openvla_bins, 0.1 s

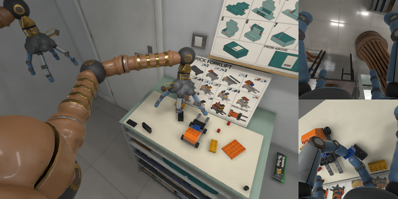R 160 56 808, -2 88 47, 31 -45 84, 10, tips 0 -15 162, 126 0 171, 0 15 163, -134 0 168. L -511 -173 811, 9 70 71, 95 -26 14, 195, tips 0 110 179, 110 0 179, 0 -110 179, -110 0 179. Base. Camera 748, -9 -69 -71

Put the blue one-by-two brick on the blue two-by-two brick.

139 140 115 130 138 139 0 128 128 128 128 128 128 128 128 128 128 128 128 128 128 128 128 128 128 255 128 128 128 128 128 128 128 128 128 128 128 128 128 128 128
